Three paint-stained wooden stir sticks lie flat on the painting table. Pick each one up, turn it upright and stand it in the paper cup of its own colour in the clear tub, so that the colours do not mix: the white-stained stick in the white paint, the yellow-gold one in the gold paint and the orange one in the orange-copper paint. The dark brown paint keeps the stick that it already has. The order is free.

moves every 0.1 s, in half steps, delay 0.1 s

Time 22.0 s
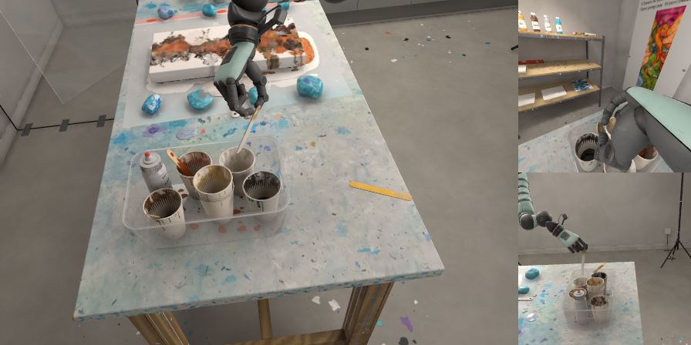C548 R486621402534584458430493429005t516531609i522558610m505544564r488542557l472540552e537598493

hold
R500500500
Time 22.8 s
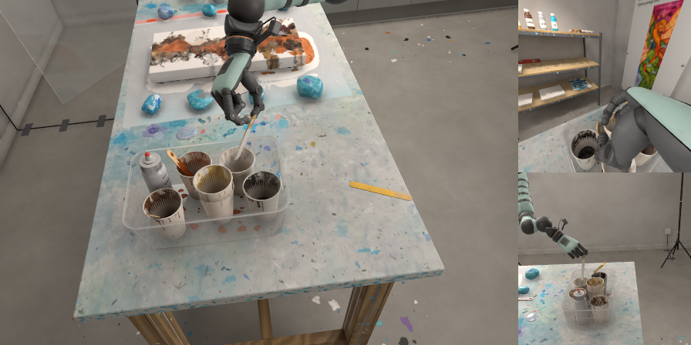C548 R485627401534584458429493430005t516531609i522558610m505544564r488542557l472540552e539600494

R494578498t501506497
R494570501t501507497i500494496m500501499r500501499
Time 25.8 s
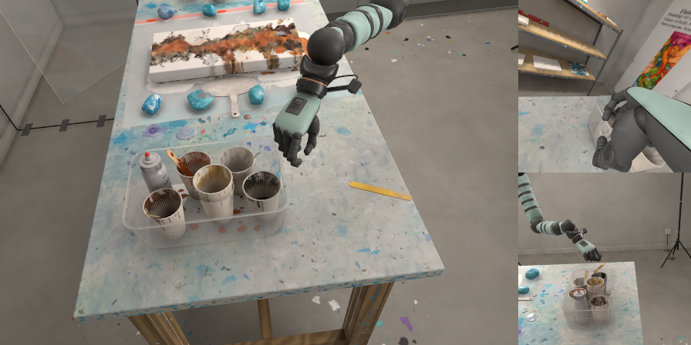C548 R514650395501598480438485423014t516525609i523566609m505543574r489540566l473538559e574619495

R585534494513494516500
R585534494515494517500
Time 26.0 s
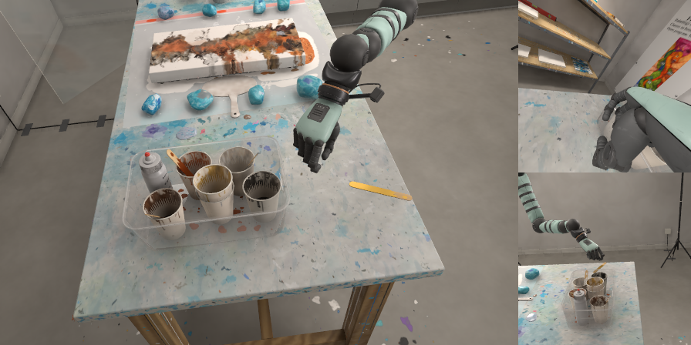C548 R521653394496599484440485421014t516525609i523566609m505543574r489540566l473538559e581621495

R585534497516496518500
R591534499516496518500
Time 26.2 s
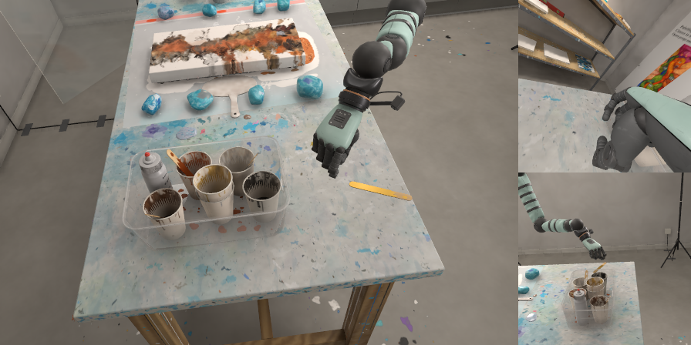C548 R530657394491599489443485419014t516525609i523566609m505543574r489540566l473538559e586622495

R595536500518496520500
R597536499519498521500
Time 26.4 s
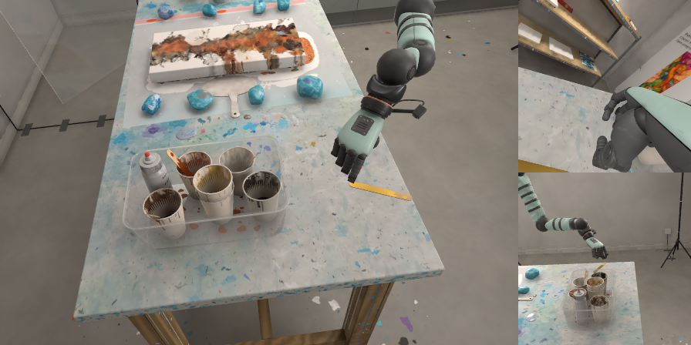C548 R542661394482598496446487417014t516525609i523566609m505543574r489540566l473538559e591622495

R597532499518498522500
R592536501519498524500
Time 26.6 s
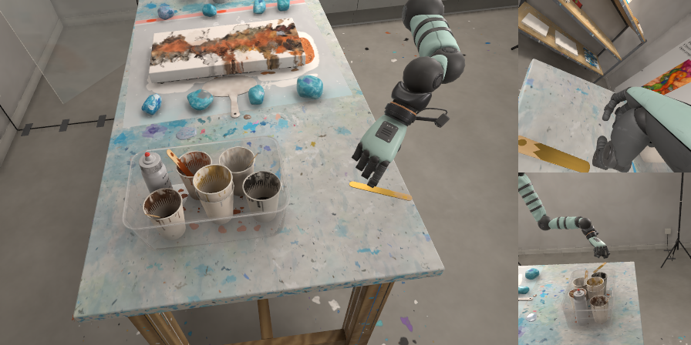C548 R553665394474597502448488415014t516525609i523566609m505543574r489540566l473538559e596621492

R588540500519500524500
R567538497518500520500
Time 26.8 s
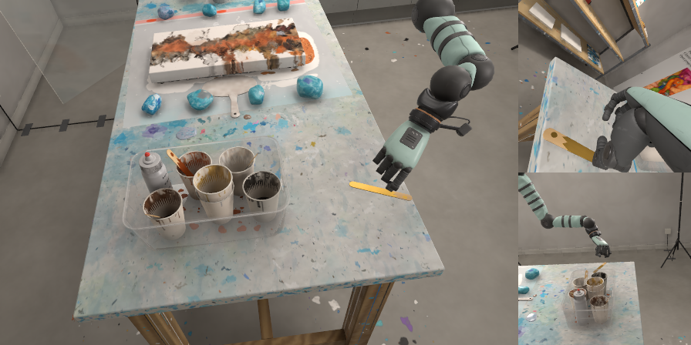C548 R560668394468594507450489414014t516525609i523566609m505543574r489540566l473538559e601620489

R541534500514498514500
R516520500
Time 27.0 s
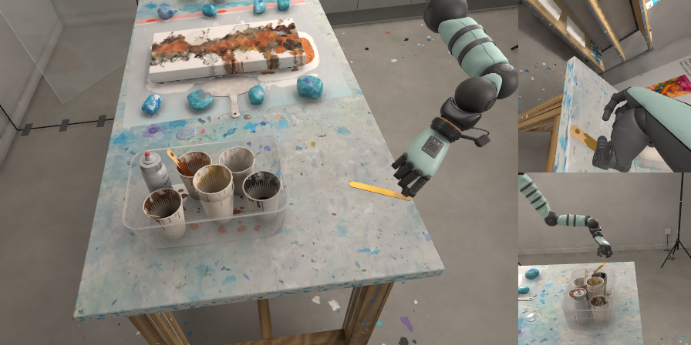C548 R571673394458590514451491413014t516525609i523566609m505543574r489540566l473538559e606618484

R506506499502500501500
hold
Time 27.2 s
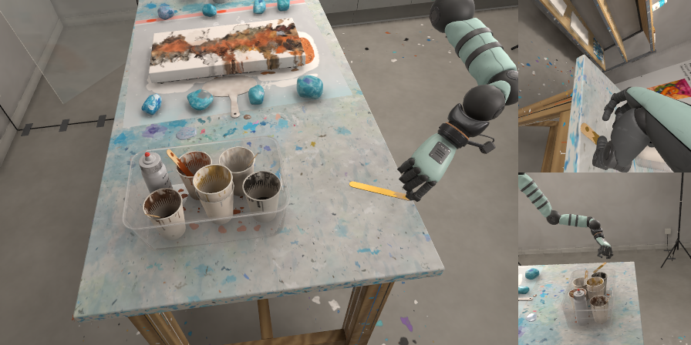C548 R573676395455588517452492413014t516525609i523566609m505543574r489540566l473538559e608616482

hold
R498512499
